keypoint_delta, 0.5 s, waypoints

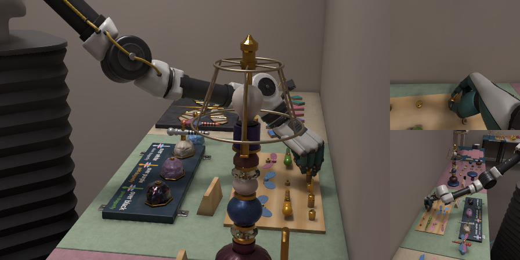R 266 489 1219, 16 97 20, 77 0 -64, 1, tips 15 35 124, 16 58 126, 7 44 67, -10 40 59, -21 40 53. Base. Camera 526, 0 30 95, 100 0 0

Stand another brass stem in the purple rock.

R480472501503499497496499504t501511497i502488496m500501496r500501498l500501498 B500500500
